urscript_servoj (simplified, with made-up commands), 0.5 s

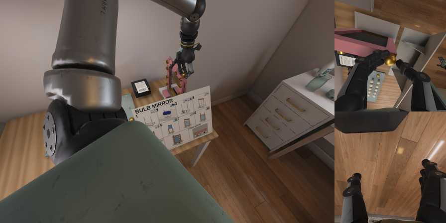R joints 10 26 -115 39 -2 -18 111, 92 -351 370, 0 -12 -99, 100 4 -1, 126, tips 0 -79 143, 23 77 145, 0 78 144, -23 78 145. L joints -40 141 17 92 -53 35 -147, 554 433 1057, 1 0 -100, -13 -99 0, 26, tips 0 22 145, 23 -11 146, 0 -22 147, -23 -89 140. Torso joints 766. Base. Head 49 53. Camera 103 56 1485, 40 45 -80, 75 -66 0
right: servoj([0.1819, 0.4466, -2.0131, 0.6866, -0.0285, -0.3155, 1.9401])
right: rq_move(0)
right: set_thumb([0.000, -0.079, 0.143])
right: set_index([0.023, 0.077, 0.145])
right: set_middle([0.000, 0.078, 0.144])
right: set_ring([-0.023, 0.078, 0.145])
left: servoj([-0.6919, 2.4569, 0.2964, 1.6073, -0.9212, 0.6103, -2.5672])
left: rq_move(202)
left: set_thumb([0.000, 0.022, 0.145])
left: set_index([0.023, -0.011, 0.146])
left: set_middle([0.000, -0.022, 0.147])
left: set_ring([-0.023, -0.089, 0.140])
set_torso([0.766])
set_base([0.000, 0.000, 0.0000])
set_head([0.8486, 0.9206])

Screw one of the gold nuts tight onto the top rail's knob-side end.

right: servoj([0.1807, 0.4431, -2.0126, 0.6796, -0.0292, -0.3120, 1.9404])
right: set_thumb([0.000, -0.080, 0.143])
left: servoj([-0.7702, 2.3655, 0.4943, 1.5791, -1.1121, 0.5267, -1.5371])
left: rq_move(191)
left: set_thumb([0.000, 0.026, 0.145])
left: set_index([0.023, -0.024, 0.146])
left: set_middle([0.000, -0.023, 0.147])
left: set_ring([-0.023, -0.097, 0.134])
set_base([0.000, 0.000, -0.0003])
set_head([0.8474, 0.9206])
